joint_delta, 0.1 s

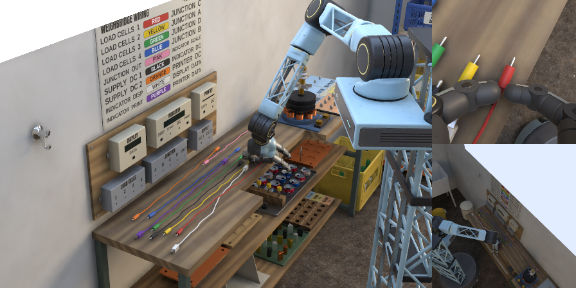R joints 81 87 32 110 41 -62 61, 368 -509 811, -6 -54 -84, -100 8 2, 3, tips 0 -16 158, 30 109 169, 0 10 159, -30 110 168. Torso joints 797. Base. Camera 536 1766 2041, 1 -89 -45, -100 -1 1

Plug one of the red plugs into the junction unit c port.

R500501500499500501500497t500499500i500501500m500499500r500501500 B500500500
